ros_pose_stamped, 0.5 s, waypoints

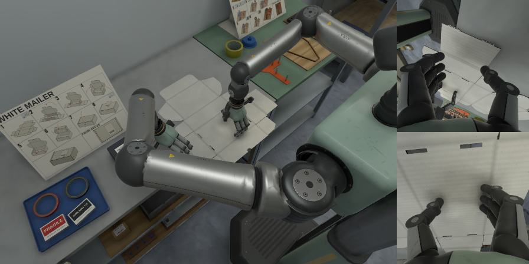R 474 -19 21, -1 0 -100, -100 0 1, 72, tips 0 -48 145, 23 42 147, 0 42 147, -23 42 147. L 513 252 70, -27 -30 -91, 93 18 -33, 70, tips 0 45 145, 23 -43 146, 0 -43 147, -23 -43 146. Base. Camera 59 515 961, 43 -35 -83, -65 -76 -2
right_pose: {position: {x: 0.4736, y: -0.0194, z: 0.0206}, orientation: {x: 0.706, y: -0.708, z: -0.002, w: 0.003}}
right_gripper: {position: 0.0718}
right_thumb: {thumb_x: 0.0000, thumb_y: -0.0480, thumb_z: 0.1451}
right_index: {index_x: 0.0230, index_y: 0.0415, index_z: 0.1469}
right_middle: {middle_x: 0.0000, middle_y: 0.0415, middle_z: 0.1468}
right_ring: {ring_x: -0.0230, ring_y: 0.0418, ring_z: 0.1467}
left_pose: {position: {x: 0.5134, y: 0.2518, z: 0.0698}, orientation: {x: -0.606, y: -0.768, z: 0.207, w: 0.012}}
left_gripper: {position: 0.0704}
left_thumb: {thumb_x: 0.0000, thumb_y: 0.0448, thumb_z: 0.1448}
left_index: {index_x: 0.0230, index_y: -0.0426, index_z: 0.1462}
left_middle: {middle_x: 0.0000, middle_y: -0.0433, middle_z: 0.1466}
left_ring: {ring_x: -0.0230, ring_y: -0.0426, ring_z: 0.1465}
base: {forward: 0.0000, left: 0.0000, turn_left: 0.000}

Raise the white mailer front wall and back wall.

right_pose: {position: {x: 0.4719, y: -0.0207, z: 0.0149}, orientation: {x: 0.703, y: -0.710, z: 0.026, w: -0.030}}
right_gripper: {position: 0.0714}
right_thumb: {thumb_x: 0.0000, thumb_y: -0.0455, thumb_z: 0.1447}
right_index: {index_x: 0.0230, index_y: 0.0434, index_z: 0.1468}
right_middle: {middle_x: 0.0000, middle_y: 0.0435, middle_z: 0.1467}
right_ring: {ring_x: -0.0230, ring_y: 0.0427, ring_z: 0.1465}
left_pose: {position: {x: 0.5203, y: 0.2510, z: 0.0752}, orientation: {x: -0.566, y: -0.780, z: 0.265, w: 0.012}}
left_gripper: {position: 0.0703}
left_thumb: {thumb_x: 0.0000, thumb_y: 0.0443, thumb_z: 0.1454}
left_index: {index_x: 0.0230, index_y: -0.0430, index_z: 0.1462}
left_middle: {middle_x: 0.0000, middle_y: -0.0433, middle_z: 0.1464}
left_ring: {ring_x: -0.0230, ring_y: -0.0427, ring_z: 0.1466}
base: {forward: -0.0002, left: 0.0003, turn_left: 0.000}
